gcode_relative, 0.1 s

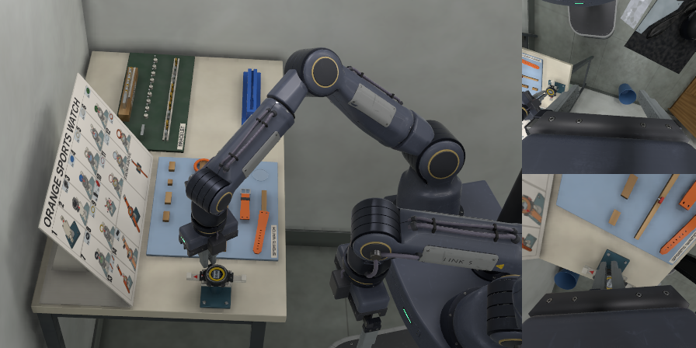R 569 -124 68, 0 0 -100, -96 -29 0, 8. L 400 197 321, 0 0 -100, 0 100 0, 110. Base. Camera 762 767 1384, -21 -63 -75, -97 25 6

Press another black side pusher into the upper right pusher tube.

T1 G91 G1 X0.0 Y0.0 Z0.0 A0.0 B0.0 C0.0 S23.0
T2 G91 G1 X-0.1 Y0.3 Z0.0
